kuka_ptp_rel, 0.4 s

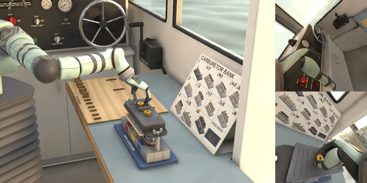R joints -47 76 42 109 75 -84 95, 258 -657 160, 0 0 -100, 39 -92 0, 16, tips 11 25 104, 20 51 104, 4 56 106. L joints 59 99 -28 113 118 -93 64, 441 369 383, 0 0 -100, -100 0 0, 81, tips 13 10 103, 18 -89 104, 3 -89 105. Torso joints 316. Base. Camera -818 -1516 786, 72 58 -39, 63 -78 0

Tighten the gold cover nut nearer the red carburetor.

R: PTP_REL {A1 0.81, A2 9.22, A3 -5.35, A4 -2.45, A5 8.33, A6 -13.91, A7 31.26}
R: GRIP(1.5)
R: SET_thumb({thumb_x 2.0, thumb_y 0.2, thumb_z -0.1})
R: SET_index({index_x -0.2, index_y 0.5, index_z 1.2})
R: SET_middle({middle_x 0.2, middle_y -1.2, middle_z -0.6})
L: PTP_REL {A1 -0.25, A2 0.58, A3 0.21, A4 0.37, A5 0.20, A6 0.41, A7 -0.09}
